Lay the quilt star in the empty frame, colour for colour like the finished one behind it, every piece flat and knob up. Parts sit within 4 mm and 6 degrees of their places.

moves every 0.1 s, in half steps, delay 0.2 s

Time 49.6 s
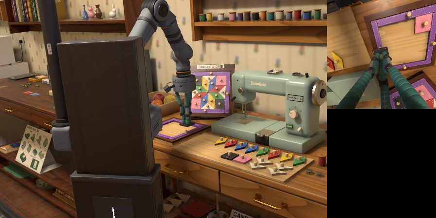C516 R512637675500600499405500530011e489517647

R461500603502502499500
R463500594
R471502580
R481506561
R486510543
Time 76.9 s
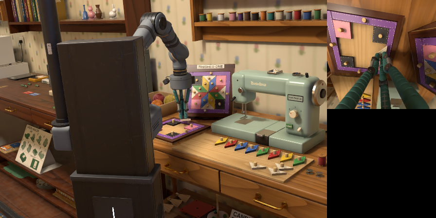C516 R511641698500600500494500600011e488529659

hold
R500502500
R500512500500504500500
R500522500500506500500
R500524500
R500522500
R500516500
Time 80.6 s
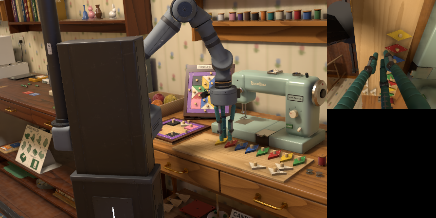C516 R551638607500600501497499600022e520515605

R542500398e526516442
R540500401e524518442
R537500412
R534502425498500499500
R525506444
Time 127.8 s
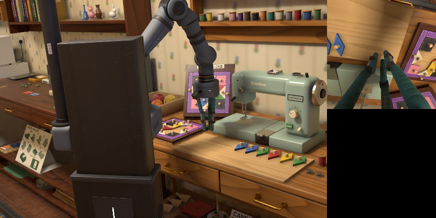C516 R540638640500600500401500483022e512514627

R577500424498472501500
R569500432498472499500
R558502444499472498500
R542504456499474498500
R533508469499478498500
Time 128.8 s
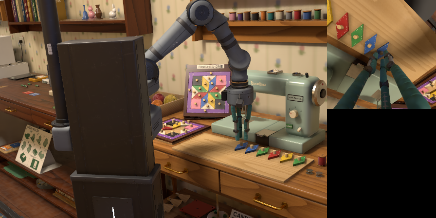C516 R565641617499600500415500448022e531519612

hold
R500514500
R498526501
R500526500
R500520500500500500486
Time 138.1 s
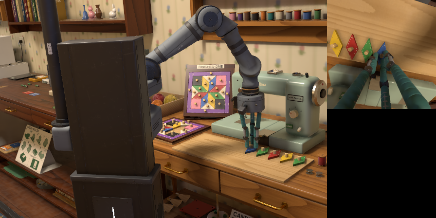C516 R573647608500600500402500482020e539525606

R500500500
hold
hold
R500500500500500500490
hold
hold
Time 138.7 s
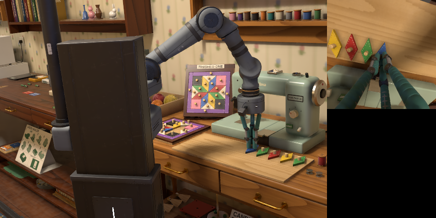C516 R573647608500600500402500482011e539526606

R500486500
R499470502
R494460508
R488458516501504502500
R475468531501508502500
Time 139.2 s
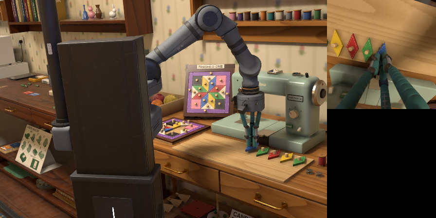C516 R573643608500600500402500482011e536522607

R463482547500510500500
R449492567500510500500
R440496580500510500500
R435500585501510502500
R436500587501510502500
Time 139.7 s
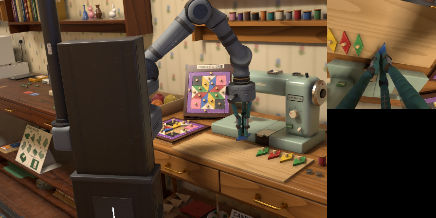C516 R564637620500600500401500490011e526517616

R436500587500510500500e448500555
R435500585502512499500e443504550
R433500586502512501500e446502547
R433500586501510502500
R436500587500510500500
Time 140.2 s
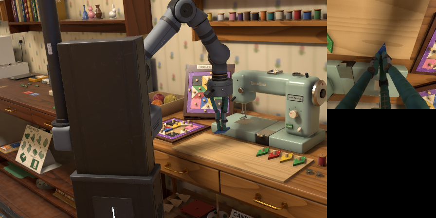C516 R546637643500600500400500500011e511517630

R436500587502510499500
R435500583502510499500
R435500583501510502500
R433500586501510502500
R438500586502510499500
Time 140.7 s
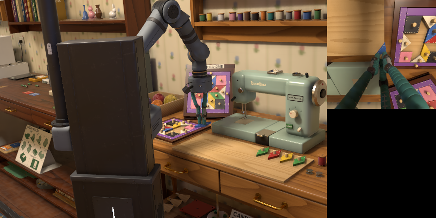C516 R528637666500600500401500510011e498518643

R444500577502512499500
R451500565502512501500
R463504549502510501500
R474510536502508499500
R485514521
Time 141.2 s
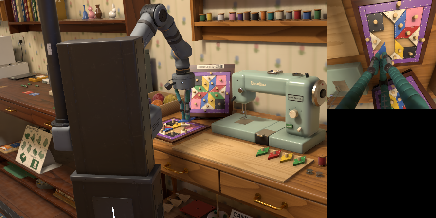C516 R512637686500600500402500520011e488522653

R492516510
R499512504
R501508502
R500504500500502500500
R499500498
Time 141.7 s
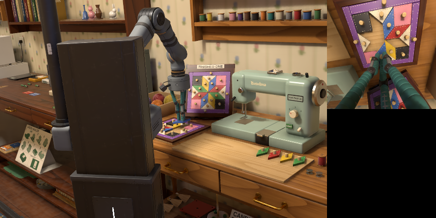C516 R509640690500600500403500523011e487524656

hold
hold
R500512500
R500524500
R500526500
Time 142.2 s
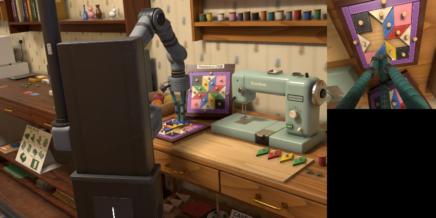C516 R509642690500600500403500524011e487525656

R500520500
R500516500
R500512500500500500511
R500508500
hold
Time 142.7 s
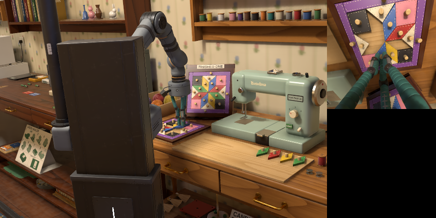C516 R509647690500600500403500524013e488528658

hold
hold
hold
R500486500
R499470498500502500500
R504460493
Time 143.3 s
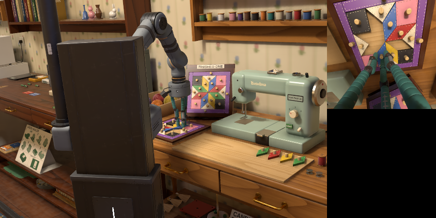C516 R509647690500600500403500524022e488528657

R512458484500504500500
R527472468500508500500
R537488453500512500500
R551498435500512500500
R562500422500512500500
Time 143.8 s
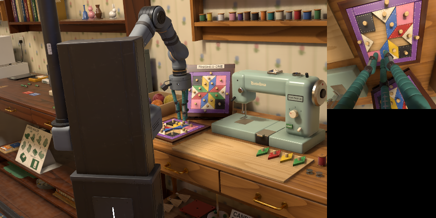C516 R513638685500600500404500529022e490521651

R567502414498512501500
R567500414498512501500
R567500414498512501500
R567500414500512500500e545502451
R567500414500512500500
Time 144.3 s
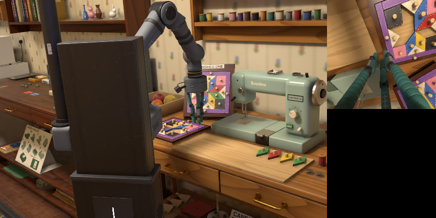C516 R530638664500600500408500539022e503518639

R565500415498512501500
R567500414498512499500
R569500414498512499500
R567500414500512500500
R567500414500512500500
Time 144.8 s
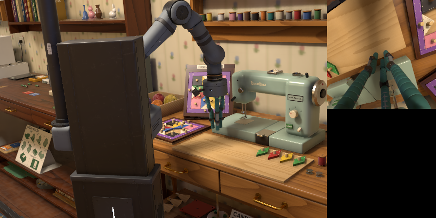C516 R549638641500600500413500549022e516518626

R567500414500512500500
R567500414498512499500
R567500414498512499500
R565500417499512498500
R557500427500512500500
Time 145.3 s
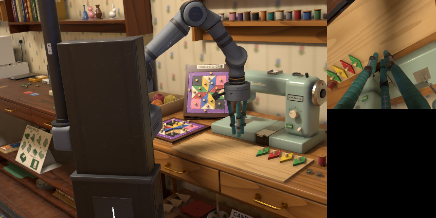C516 R567638618500600500419500559022e529521611

R550500437500512500500
R539504453499510498500
R528510466499508498500
R515512479499506498500
R508514490
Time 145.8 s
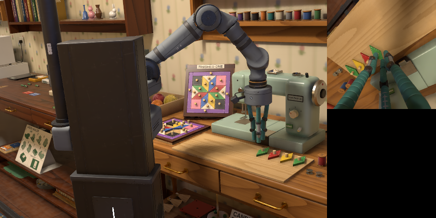C516 R580639601500600501426499567022e539524601

R503510497
hold
R500502500
hold
hold
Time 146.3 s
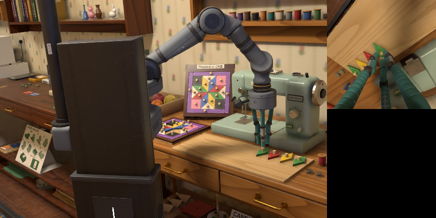C516 R582641599500600500427500568022e540526601

hold
R500512500
R498524501
R500526500
R500520500500500500486
R500514500
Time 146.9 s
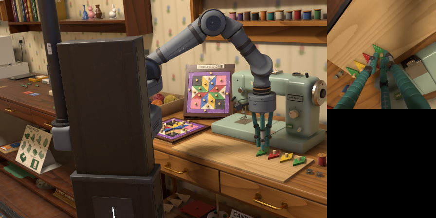C516 R582645599500600500427500568022e541528600

hold
R500502500
hold
hold
R500486500
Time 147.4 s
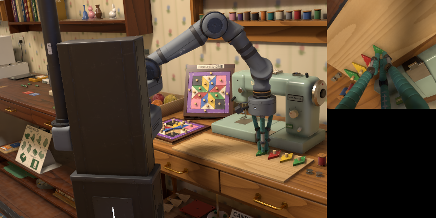C516 R582647599500600500427500568011e542530600

R498472501500500500490
R493460506500496500500
R486458516501490502500
R473468532499484502500
R461480547498478501500
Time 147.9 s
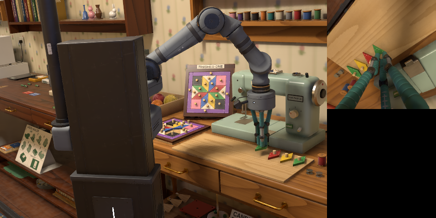C516 R580640601500600501425500566011e538524601

R444492564500476500500
R433498575501476502500
R429500583501476502500
R427500585500476500500
R427500583500474500500
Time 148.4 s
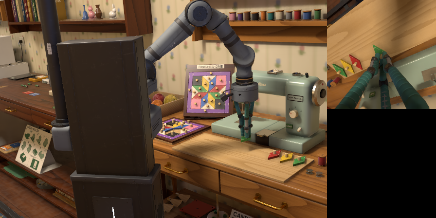C516 R565637618500600500412500548011e527518613

R427498583501474502500
R429500583501476502500
R429500583501476502500e442496548
R427500583501476502500
R425500586500476500500
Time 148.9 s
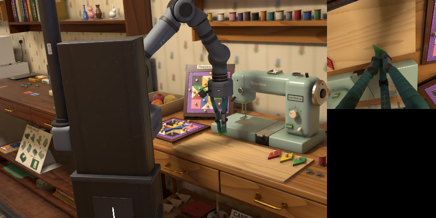C516 R545637640500600500404500526011e512516627

R429500583500476500500
R429500583502476501500
R427500583502476501500
R427500583502476499500
R427500585500474500500
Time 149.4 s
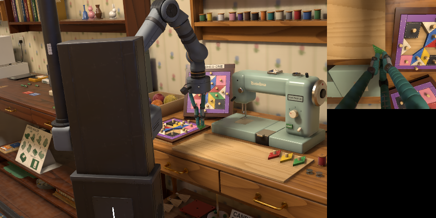C516 R525637662500600500400500504011e498516640

R427500585501474502500
R429500583502476501500
R428500581502476501500
R436500572502476499500
R446502564502476499500
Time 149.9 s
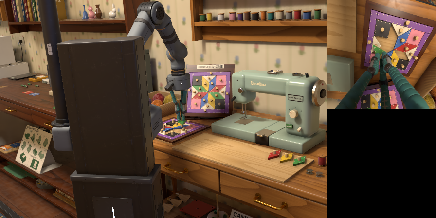C516 R505637685500600500402500481011e484519652

R459504548502476501500
R470510535501480502500
R483514521501488502500
R492516510502494499500
R499512502
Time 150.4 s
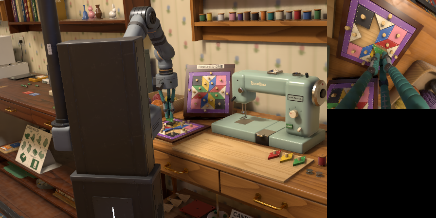C516 R495639696500600499407499463011e478523659

R500506500
hold
hold
hold
R500506500500494500500
R499512498500488500500
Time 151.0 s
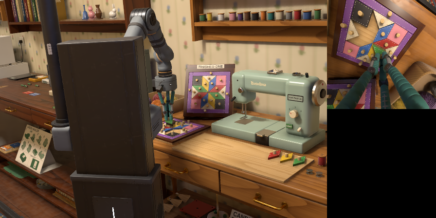C516 R494641697500600500408500462011e478524659

R502516499
R500516500
R500516500
R500516500
R500516500
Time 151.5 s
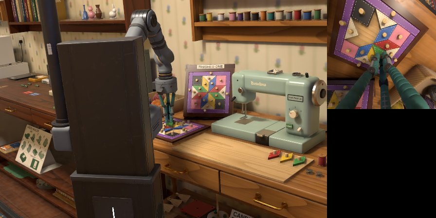C516 R494644697500600500410500457011e479526661

R500512500500500500511
R500506500
R500502500
hold
hold
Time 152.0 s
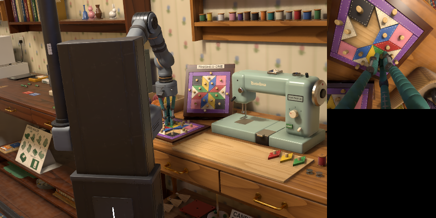C516 R495647697500600500410500457021e479528662

hold
R500486500
R501470498
R506460492
R512460484
R527472470
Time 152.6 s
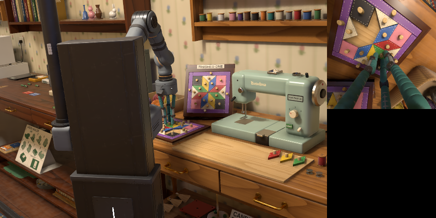C516 R495643696500600500410500457022e479524660

R542490454498502501500
R558498435
R567500425500502500500e541488460
R571500417500502500500
R571500415
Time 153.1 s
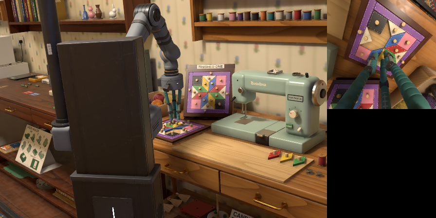C516 R506638684500600500409500458022e486519651

R575500416498502499500
R575500416498504499500
R573500417
R571500417500502500500
R573500417498502501500
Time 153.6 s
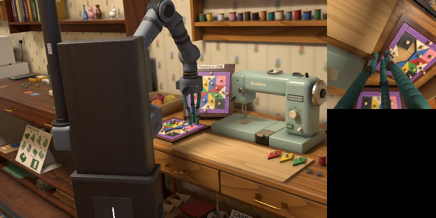C516 R526638662500600500409500460022e501516639

R573500417498502501500
R573500417
R573500417499504498500
R573500417
R573500417
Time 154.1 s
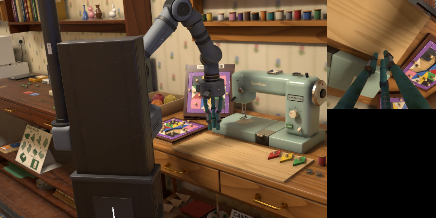C516 R546638640499600501408500461022e517516625

R573500417498502501500
R573500417498504501500
R573500417
R573500417499502498500
R573500417499502498500
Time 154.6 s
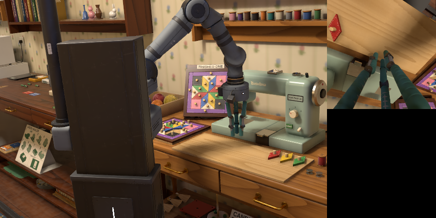C516 R566638618499600500407499464022e532518611

R571500417
R564500428500502500500e537524453
R554502438
R542504454499502498500
R531508467499502498500
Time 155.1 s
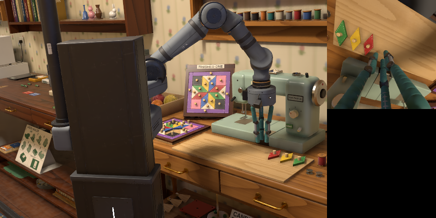C516 R585638597499600500406499465022e544524597

R518512481
R508514490
R503510497
R502506499
hold
